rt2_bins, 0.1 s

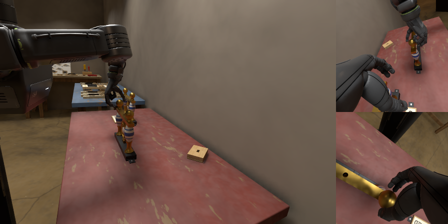R 383 176 192, 53 -1 -85, -85 1 -53, 43, tips 13 11 105, 20 67 106, 5 67 106, -8 33 56, -18 33 50. L 370 424 277, -22 -19 -96, -64 77 0, 58, tips 12 -4 104, 20 -74 105, 5 -74 105, -8 -34 56, -18 -33 50. Camera 336 -674 386, 33 91 -27, 94 -32 7

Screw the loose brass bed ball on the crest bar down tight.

0 128 128 128 128 128 169 119 128 128 128 128 128 128 128 128 128 128 128 128 128 128 128 128 128 128 128 128 128 71 128 128 128 128 128 128 128 128 128 128 128 128 128 128 128
